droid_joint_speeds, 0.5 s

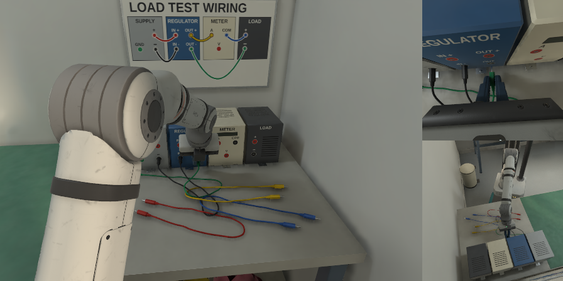R joints -6 26 91 16 35 -30, 715 111 49, 45 22 -87, 43 -90 0, 10. Torso joints 268. Base. Camera 54 -167 480, 84 30 -45, 34 -94 1

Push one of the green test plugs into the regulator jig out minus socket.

[-0.03, 0.12, -0.19, -0.05, 0.06, 0.08, 1.00, 0.000, 0.000, 0.000, 0.000]
